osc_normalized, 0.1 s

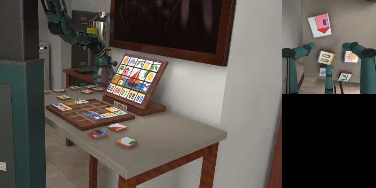R 511 -129 857, -1 0 -100, -57 82 0, 74, tips 0 -45 152, 39 23 152, -39 23 152. Base. Camera -957 -653 1195, 95 19 -24, 21 -97 6

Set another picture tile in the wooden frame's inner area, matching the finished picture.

[-0.013, -0.098, -0.027, -0.005, 0.000, 0.074, -0.01, 0.000, 0.000, 0.000, 0.000, 0.000, 0.000, 0.000, 0.000, 0.000, 0.000, 0.000, 0.000]
